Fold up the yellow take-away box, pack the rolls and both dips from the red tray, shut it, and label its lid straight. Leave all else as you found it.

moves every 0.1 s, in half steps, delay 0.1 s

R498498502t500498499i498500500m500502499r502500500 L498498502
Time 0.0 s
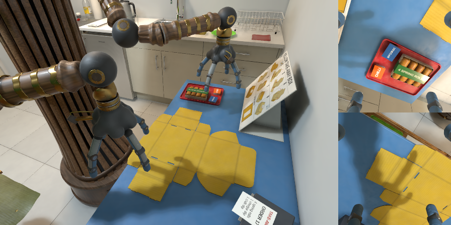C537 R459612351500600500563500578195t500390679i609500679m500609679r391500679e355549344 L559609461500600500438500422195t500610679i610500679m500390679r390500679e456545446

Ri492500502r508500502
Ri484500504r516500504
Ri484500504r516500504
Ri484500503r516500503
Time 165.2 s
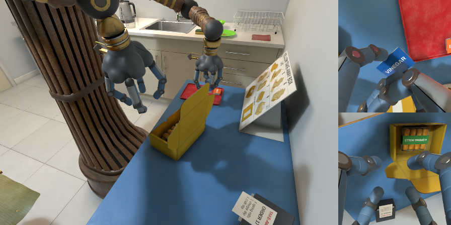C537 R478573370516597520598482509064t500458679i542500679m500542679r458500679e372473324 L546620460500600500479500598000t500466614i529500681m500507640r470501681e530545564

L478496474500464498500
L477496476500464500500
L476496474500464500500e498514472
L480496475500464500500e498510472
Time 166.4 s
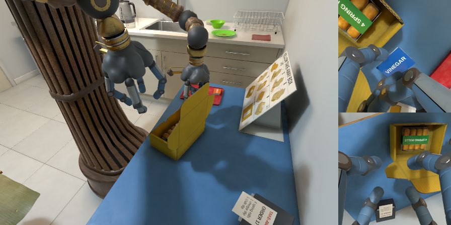C537 R478573369516597520598482509064t500458679i542500679m500542679r458500679e372473324 L525619431500600500423500564000t500466614i529500681m500507639r470501681e526555537

L439502416498500498500e486498411
L439502418e482496409
L441502418498500500500e478494410
L443502418e474492412
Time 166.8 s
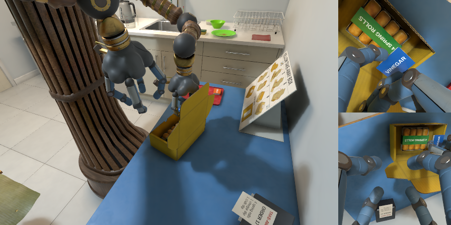C537 R478573370516597520598482509064t500458679i542500679m500542679r458500679e372473324 L512620412500600501423500564000t500466614i529500681m500507640r470501681e523555518

L449502428498500500500e473492422
L458500443e476494436
L474500468e486496465
hold
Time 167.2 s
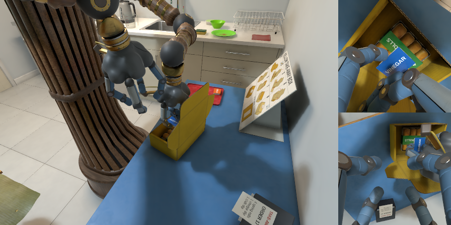C537 R478574369516597520598482509064t500458679i542500679m500542679r458500679e373473324 L502621397500600501423500564000t500466614i529500681m500507640r470501681e517553501

hold
hold
hold
hold
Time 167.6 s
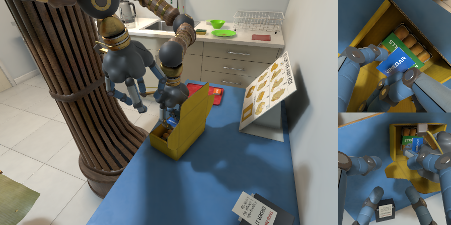C537 R478573370516597520598482509064t500458679i542500679m500542679r458500679e373473324 L502621396500600500423500564000t500466614i529500681m500507639r470501681e517553500

L498530500500498500500
L498562498500496500500
L498568500
L500556502
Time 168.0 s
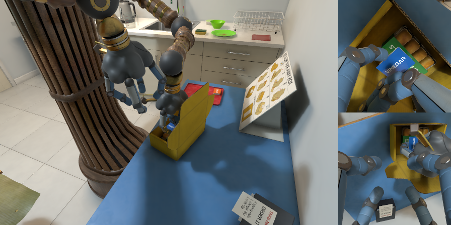C537 R478573370516597520598482509064t500458679i542500679m500542679r458500679e372473324 L501630396500600500422500562000t500466614i529500681m500507640r470501681e515556499

L500546504e490512497
L500534504
L500516502
L498504502
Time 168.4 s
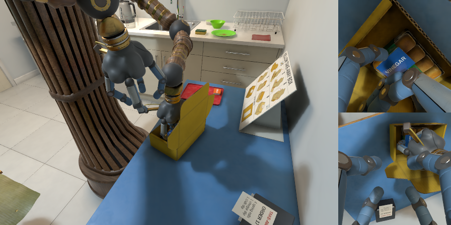C537 R478573370516597520598482509064t500458679i542500679m500542679r458500679e373473324 L502639396500600500422500562000t500466614i529500681m500507639r470501681e512560499

hold
hold
Lt500500507i503500500m500504495r497500500
Lt500500504
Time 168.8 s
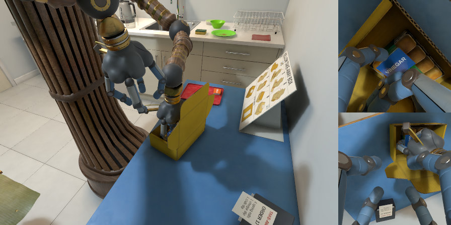C537 R478573370516597520598482509064t500458679i542500679m500542679r458500679e373473324 L501639396500600500422500562000t500466614i529500681m500507640r470501681e512560499

Lt500501503i503500500r497500500
Li503500500r497500500
Li503500500r497500500
Lt500500504i503500499r497499499
Lt500500505i503500499r497499499
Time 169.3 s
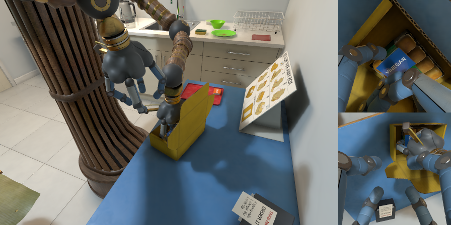C537 R478573370516597520598482509064t500458679i542500679m500542679r458500679e373473324 L501639396500600500422500562000t500466615i533500681m500507640r466501681e512560499

Lt500500505i503500499r497500499
Lt500500506i503500499r498500499
Lt500500507
Lt500500506
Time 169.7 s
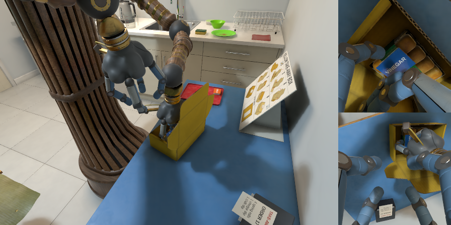C537 R478573370516597520598482509064t500458679i542500679m500542679r458500679e373473324 L501639396500600500422500562000t500466615i536500680m500507639r463500680e512560500

Lt500501503m500504495
Lt500502502m500504494
L500492504t500501505m500507490
L500462504
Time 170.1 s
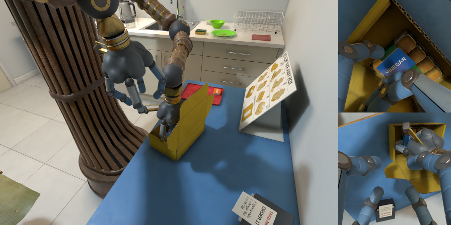C537 R478573370516597520598482509064t500458679i542500679m500542679r458500679e373473324 L501639396500600500422500562000t500466615i537500679m500507639r463500679e512560499

L502430506t500500506m500507490
L513416523t500500507e527470514
L525420544e534472532
L542448567e534486556
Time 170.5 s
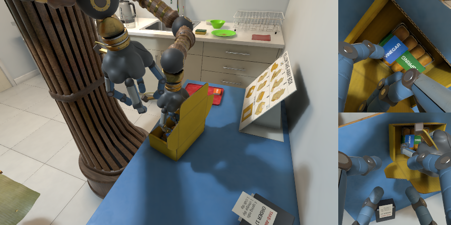C537 R478573369516597520598481509064t500458679i542500679m500542679r458500679e373473324 L504623400501600499422501562000t500465615i537500679m500507639r463500679e518555505

L555478586e529500576
L560492594t500501505e524506586
L560494594t500501504e520504586
L558496594e517504583
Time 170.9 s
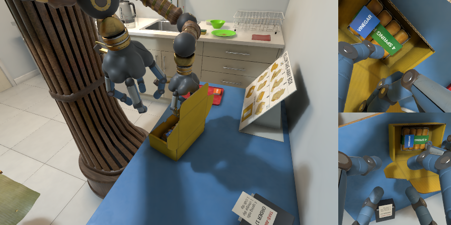C537 R478573370516597520598482509064t500458679i542500679m500542679r458500679e373473324 L515620416500600499422501562000t500465615i537500679m500507640r463500679e523556519

L558494594t500501506e513500583
L558494594t500500506e509498583
L560494592502498500500t500500507e507496581
L560496592502494500500m500507490e503498578
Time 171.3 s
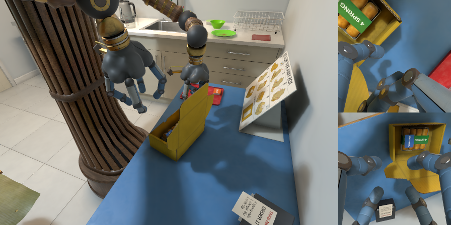C537 R478573370516597520598481509064t500458679i542500679m500542679r458500679e372473324 L528619436500600499422501562000t500465615i537500679m500507639r463500679e525556539

L560496592502490500500e499498576
L560498592502486500500e493498574
L560498590500482500500t500501505e489498571
L558498590500480500500t500501504e488498567
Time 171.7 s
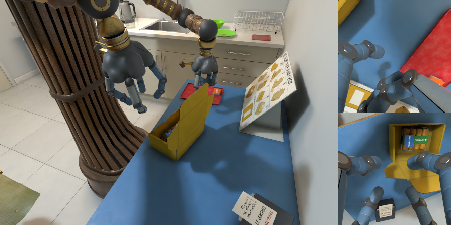C537 R478573370516597520598481509064t500458679i542500679m500542679r458500679e372473324 L542618456500600500417500555000t500465615i537500679m500507640r463500679e525556557

L560500592502480500500e488498563
L560500592502480500500t500501505e486496559
L560498590500480500500t500500506e484494557
L560498590500480500500t500500507e484494553
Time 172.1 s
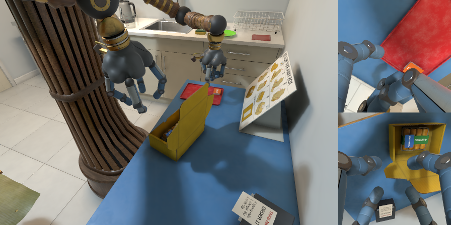C537 R478573370516597520598481509064t500458679i542500679m500542679r458500679e372474324 L555618476500600500409500542000t500466615i537500679m500508639r463500679e521556573

L556502588502482500500e485496547
L545514571502486498500m500507490e488500533
L531524550500490498500e489504519
L514518527500494500500t500501505
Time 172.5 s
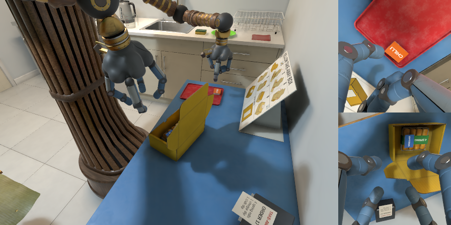C537 R478573370516597520598482509064t500458679i542500679m500542679r458500679e372474324 L567621493500600500405500530000t500465615i537500679m500507640r463500679e517556584

Lt500501504
hold
L498498500t500500505
Lt500500506
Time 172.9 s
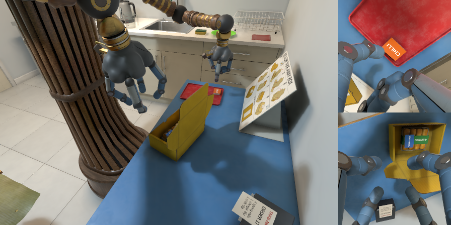C537 R478573370516597520598482509064t500458679i542500679m500542679r458500679e372473324 L568622494500600500404500529000t500466615i537500679m500508639r463500679e516556586

Lt500500507
Li508500500r493500500
hold
hold
Lt500501505m500507490
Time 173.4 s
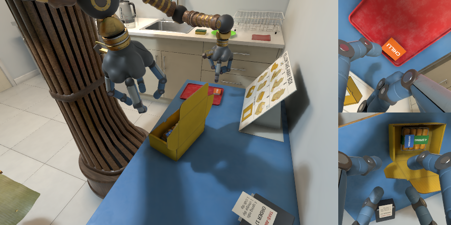C537 R478573370516597520598482509064t500458679i542500679m500542679r458500679e372473324 L568622495500600500404500529000t500465615i544500679m500507640r457500679e516556586

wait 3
Lt500500506
Lt500500507m500507490
Lm500507490
hold
hold
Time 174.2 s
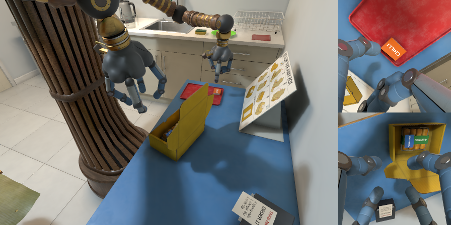C537 R478573370516597520598482509064t500458679i542500679m500542679r458500679e372473324 L568622494500600500404500529000t500465615i545500679m500507639r456500679e516556586

L506528502t500502503m500504495
L514556503m500504494
L514570503
L512568501500498498500e495518482
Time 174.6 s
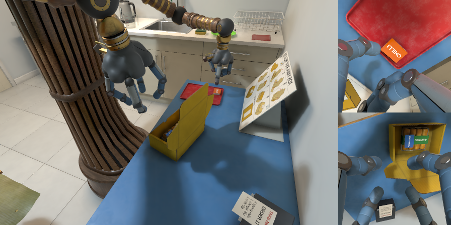C537 R478573370516597520598482509064t500458679i542500679m500542679r458500679e372473324 L570628495500600500404500529000t500466614i545500679m500507640r456500679e515558584

L506558502t500500504
L502546502t500500505
L498540502t500500506
L498536504t500500507
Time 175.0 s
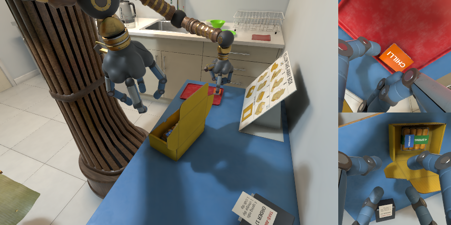C537 R478573370516597520598482509064t500458679i542500679m500542679r458500679e372473324 L572642495500600500404500528000t500466614i545500679m500508639r456500679e514562581

L498522502
L500506502500500500500
Lt500502503m500504494
hold
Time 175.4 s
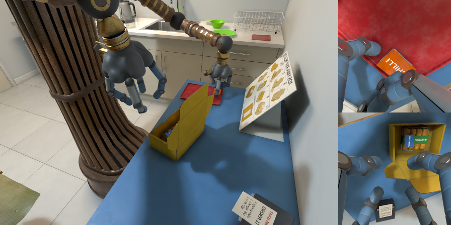C537 R478573370516597520598482509064t500458679i542500679m500542679r458500679e372473324 L572647495500600500404500528000t500465615i545500679m500506640r456500679e512565580

L498498502i497500501r503500501
hold
Lt500500505i497500501r503500501
Li497500500m500504494r503500500
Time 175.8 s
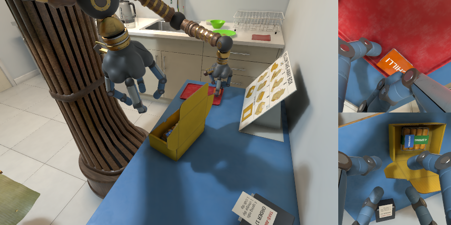C537 R478573370516597520598482509064t500458679i542500679m500542679r458500679e372473324 L572647495500600500404500528000t500466614i543500680m500507639r458500680e512564580

Lt500500506i497500501r503500501
Lt500500507i497500501r503500501
Li497500500r503500500
Lt500501506i497500500r503500500
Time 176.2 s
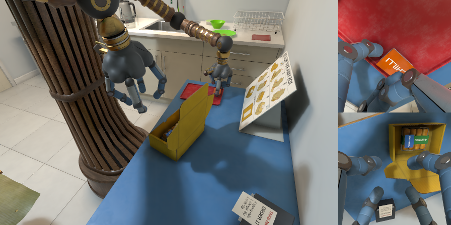C537 R478573370516597520598482509064t500458679i542500679m500542679r458500679e372473324 L572647495500600500404500528000t500465615i540500681m500507640r461500681e512564580

Lt500502503i497500500m500504494r504500500
Li496500500r504500500
Lr504500500
Li497499501r504500500
